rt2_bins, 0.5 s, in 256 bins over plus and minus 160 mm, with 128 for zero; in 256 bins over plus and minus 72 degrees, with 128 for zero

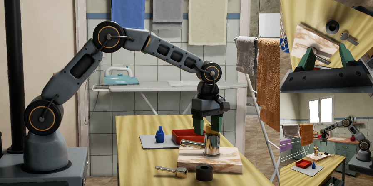R 582 22 158, 1 0 -100, -88 -47 -1, 65. Base. Camera 272 -1264 493, 7 98 -16, 100 -7 0

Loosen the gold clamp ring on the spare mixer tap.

0 158 203 155 128 129 95 79 128 128 128
